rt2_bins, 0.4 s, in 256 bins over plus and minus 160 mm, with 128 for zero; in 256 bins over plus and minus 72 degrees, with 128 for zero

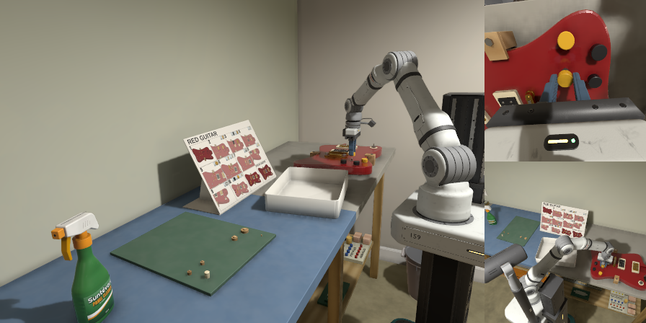R -318 -472 92, 0 0 -100, 98 19 0, 27. Base. Camera 1174 203 501, -70 -66 -26, -68 74 -5

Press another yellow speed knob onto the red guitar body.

0 128 127 116 128 128 128 214 128 128 128
